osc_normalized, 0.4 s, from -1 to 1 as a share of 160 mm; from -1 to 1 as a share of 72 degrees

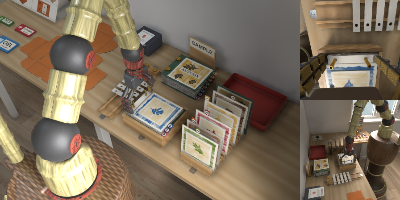R 511 143 865, 0 0 -100, 100 -1 0, 128. Base. Camera -253 -620 2075, 49 45 -75, 61 -79 -8

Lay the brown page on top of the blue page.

[0.037, -0.137, 0.550, 0.040, 0.002, -0.007, -0.34, 0.000, 0.000, 0.000]
